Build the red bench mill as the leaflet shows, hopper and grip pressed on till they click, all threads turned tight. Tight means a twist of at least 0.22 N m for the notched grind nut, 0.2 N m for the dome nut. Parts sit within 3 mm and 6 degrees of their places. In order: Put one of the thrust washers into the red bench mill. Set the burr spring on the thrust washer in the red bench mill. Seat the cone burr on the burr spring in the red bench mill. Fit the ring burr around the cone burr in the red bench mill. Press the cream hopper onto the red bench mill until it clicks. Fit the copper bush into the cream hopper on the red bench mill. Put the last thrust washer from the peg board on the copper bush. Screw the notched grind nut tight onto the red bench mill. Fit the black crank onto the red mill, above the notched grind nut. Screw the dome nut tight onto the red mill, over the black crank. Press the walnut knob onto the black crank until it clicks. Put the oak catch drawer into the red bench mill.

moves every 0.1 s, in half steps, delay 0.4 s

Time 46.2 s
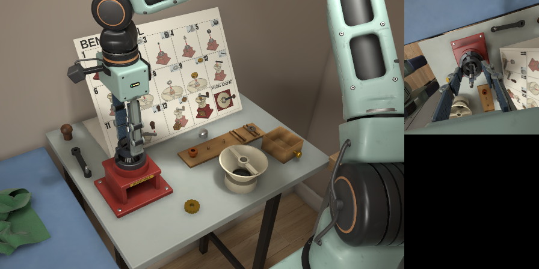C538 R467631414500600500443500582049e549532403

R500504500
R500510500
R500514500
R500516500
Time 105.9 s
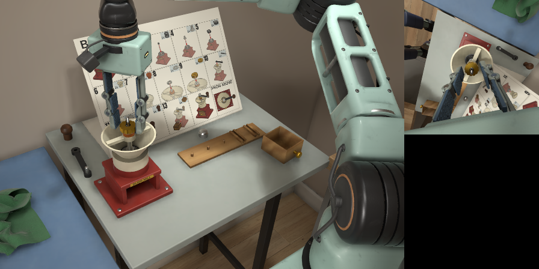C538 R467619414500600500403500522042e555557421

R500500500500500500481
hold
hold
hold
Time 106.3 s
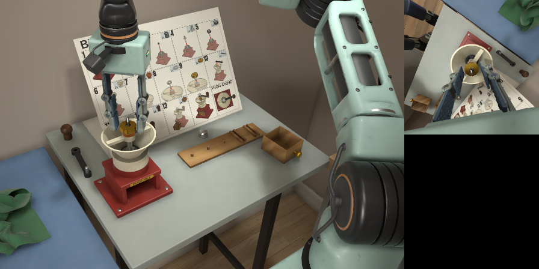C538 R467619414500600500401500513042e555554419

hold
hold
R500500500500504500500
R500500500500524500500
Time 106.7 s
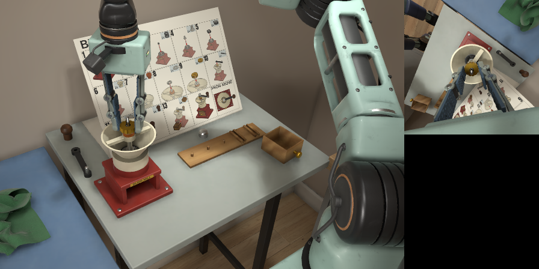C538 R467619414500600500401500513032e555554419

R500500500500548500500
R500500500500576500500
R500500500500596500500e502468482
R500500500502606501500
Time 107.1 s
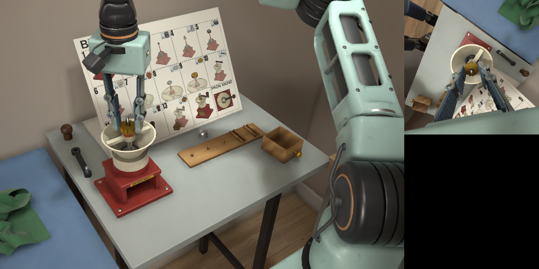C538 R467619414500600500401500516032e555554419

R502500501502608501500
R502500501502608501500e497464476
R502500501503608499500
R502500501503608499500
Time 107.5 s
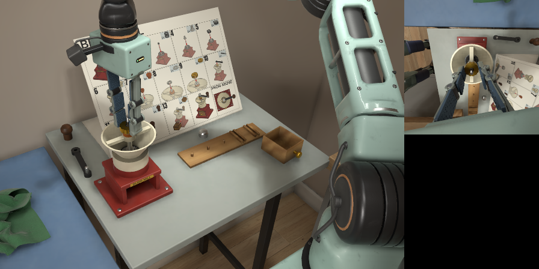C538 R467619414500600500429500571032e555549416

R503502499503608499500
R503502499503610499500
R503502499503610499500
R503502499503608499500
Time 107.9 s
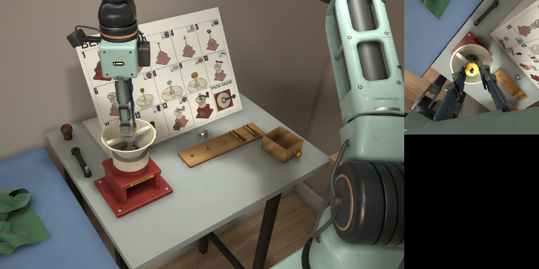C538 R467619414500600500504500600032e555540411

R503502499503608499500
R503502499501608498500
R503502499501608498500
R503502499501608498500
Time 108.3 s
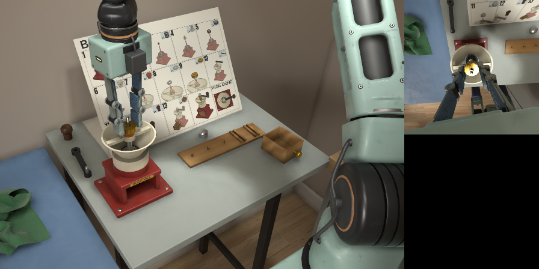C538 R467619414499600500577501564032e553532403

R503502499501610496500e487484477
R503502499501608496500e491494491
R503502499501608498500e495498496
R503502499501608498500
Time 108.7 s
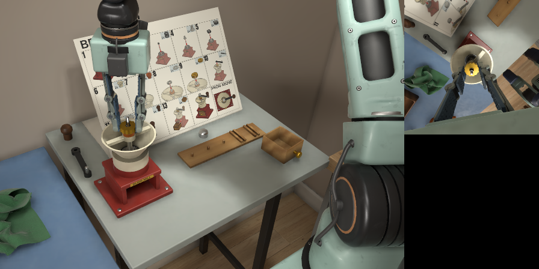C538 R467619414499600500599501487032e550525396

R503502499501604498500
R503502499501586498500
R503502499501562498500
R503502499501542498500
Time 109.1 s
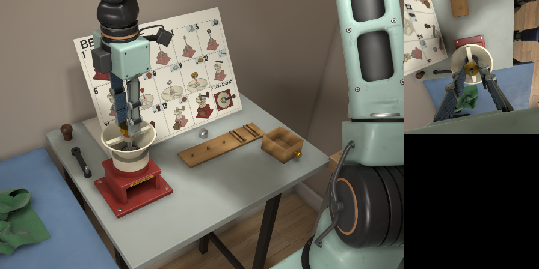C538 R467619414499600500557501418032e549522392

R503502499501528498500
R503502499501524498500
R503502499501520498500
R503502499501512498500e500502506
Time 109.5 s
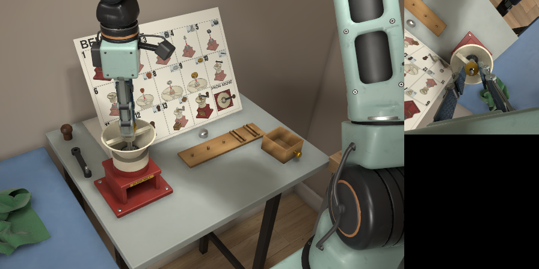C538 R467619414499600500502500400032e546520387

hold
hold
hold
R503502499498506499500e494498492
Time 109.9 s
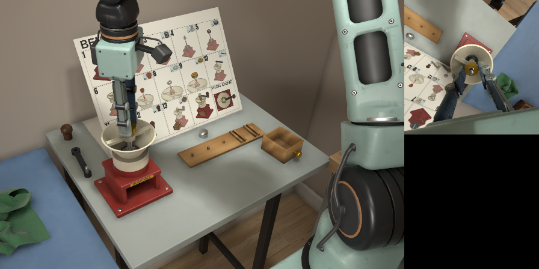C538 R467619414500600500487500401032e545519386

R503502499498510499500e490494484
R503502499501510498500e487492481
R503502499501508498500e489492482
R503502499501506498500e491494489
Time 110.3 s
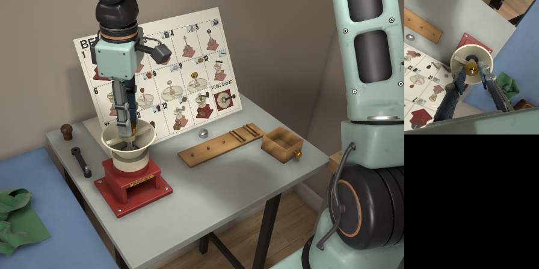C538 R467619414500600500485500401032e546519387

hold
hold
hold
R503502499500502500510
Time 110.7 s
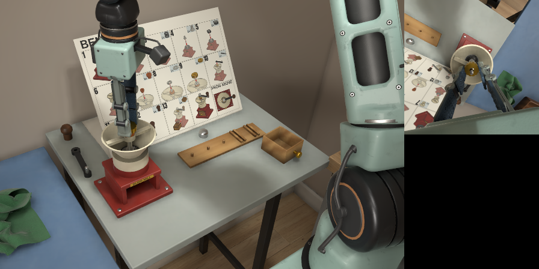C538 R467619414500600500480500402032e544518383

hold
hold
hold
R500492500
R500480500
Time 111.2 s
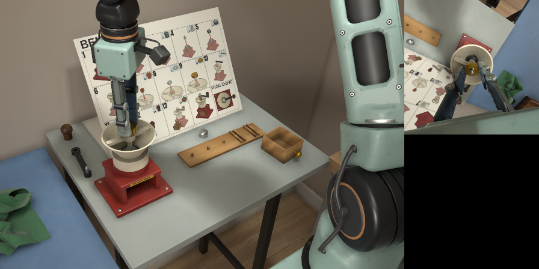C538 R467619414500600500479500402035e543517383

R499466502e509498499
R497456501500496500500e513500504
R495458503500482500500e513508517
R490474505500460500500e508514526
